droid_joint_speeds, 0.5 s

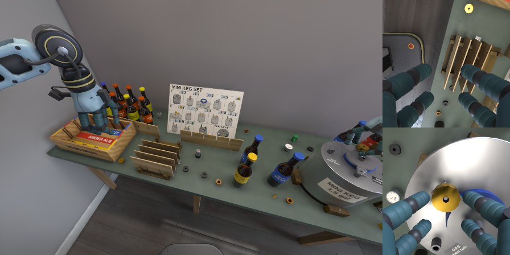R joints 93 73 -90 49 -91 93 -33, 444 -642 953, 0 0 -100, -99 -16 0, 35, tips 18 -26 131, 19 26 131, -19 26 131, -19 -26 131. L joints 124 60 -106 107 -70 98 46, 438 262 1072, 0 0 -100, 100 0 0, 30, tips 18 23 131, 19 -23 131, -19 -23 131, -19 23 131. Torso joints 667. Base. Head 0 45. Camera 135 -1 1369, 70 0 -71, 0 -100 0

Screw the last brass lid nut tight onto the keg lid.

[-0.04, 0.05, 0.05, -0.03, -0.03, 0.00, -2.04, 0.69, 0.000, 0.000, 0.000, 0.000, 0.000, 0.000, 0.000, 0.000, 0.000, 0.000, 0.000, 0.000, 0.00, 0.00, 0.00, 0.00, 0.00, 0.00, 0.00, 0.72, 0.000, 0.000, 0.000, 0.000, 0.000, 0.000, 0.000, 0.000, 0.000, 0.000, 0.000, 0.000, 0.001, 0.000, 0.000, 0.000, 0.00, 0.00]
